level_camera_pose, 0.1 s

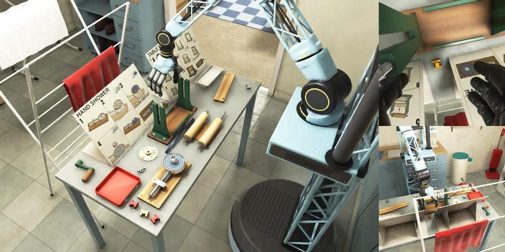R -122 993 1229, -8 100 -3, -70 -8 -71, 107, tips 0 -70 176, 30 61 178, 0 61 178, -30 61 178. Camera 1160, 0 73 69, 100 0 0
R469748557492600497430492429107t500500500i500500500m500500500r500500500

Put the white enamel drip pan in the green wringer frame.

R478749567493600497420493441098t500507499i500498500m500498500r500498500
